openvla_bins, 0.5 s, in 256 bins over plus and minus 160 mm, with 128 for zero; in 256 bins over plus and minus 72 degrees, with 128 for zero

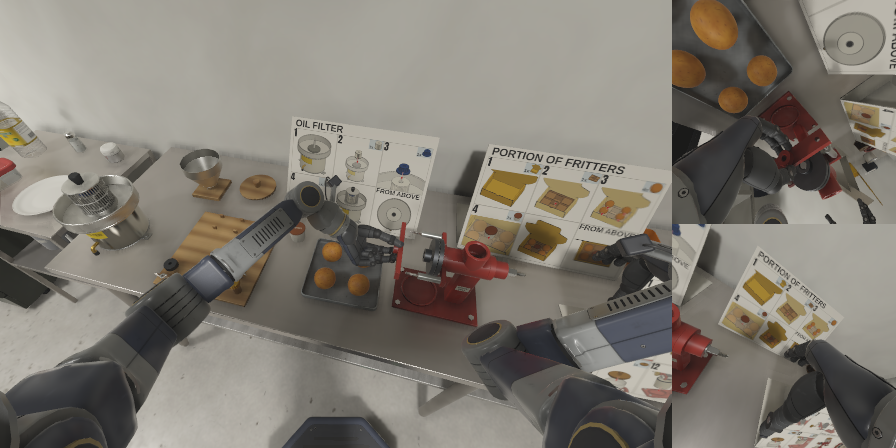R 476 103 505, 0 64 76, 42 -69 58, 96, tips 15 -12 123, 21 106 124, 4 106 125, -13 107 122, -28 104 102. L 136 55 650, 97 20 -16, 1 -64 -77, 20, tips 15 -30 124, 24 -65 125, 6 -65 125, -10 -43 56, -22 -42 51. Base. Head 0 50. Camera 1525, 0 -64 -77

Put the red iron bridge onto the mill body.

128 128 128 128 128 128 255 128 128 128 128 128 128 128 128 128 128 128 128 128 128 128 129 129 128 127 128 128 14 128 128 128 128 128 128 128 128 128 128 128 128 128 128 128 128 128 128 128 128
